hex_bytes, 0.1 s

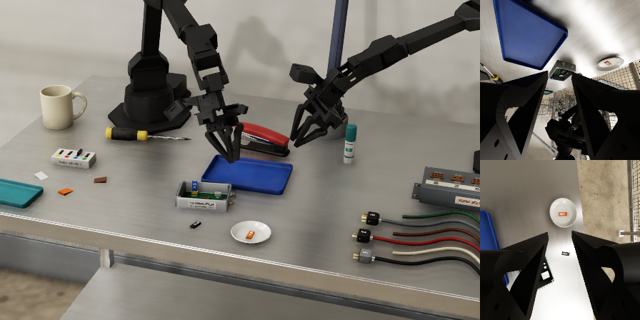R -6 746 1440, 27 88 -40, -35 -30 -89, 30. L 132 760 1557, -62 77 -14, 22 0 -98, 30. Camera 1742, 1 46 89, 100 -2 0

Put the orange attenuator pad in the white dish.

done
